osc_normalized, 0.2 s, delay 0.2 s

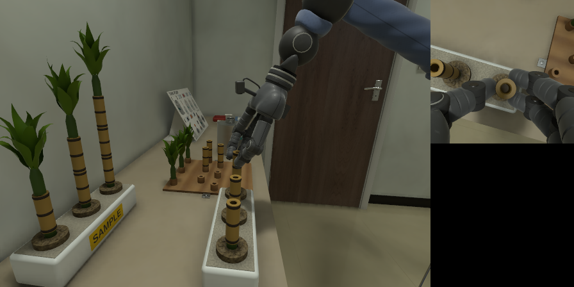R 816 80 164, 41 8 -91, 25 -97 2, 13, tips 0 -18 176, 15 17 177, -15 18 178. Base. Camera 796 566 344, 15 -94 -29, -99 -16 1

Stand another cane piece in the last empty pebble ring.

[0.002, -0.001, -0.052, 0.000, 0.000, 0.000, 1.00, 0.000, 0.000, 0.000, 0.000, 0.000, 0.000, 0.000, 0.000, 0.000, 0.000, 0.000, 0.000]
